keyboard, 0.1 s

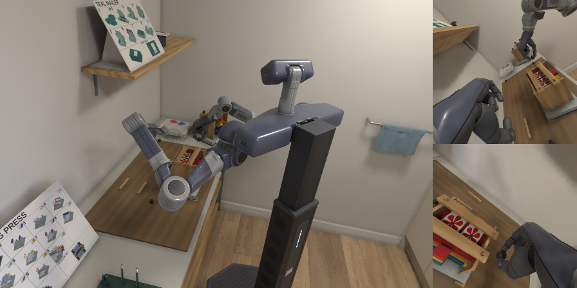R -19 773 1456, 0 100 0, -98 0 20, 5, tips 15 33 124, 15 60 125, 7 45 63, -10 43 56, -22 41 51. L -215 668 1170, 3 97 26, -10 26 -96, 19, tips 16 -23 107, 17 -71 107, 6 -43 74, -10 -40 66, -21 -39 60. Base. Camera 1024, 5 48 88, 100 -9 0

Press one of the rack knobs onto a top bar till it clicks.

R> d1 f2 s8 x5
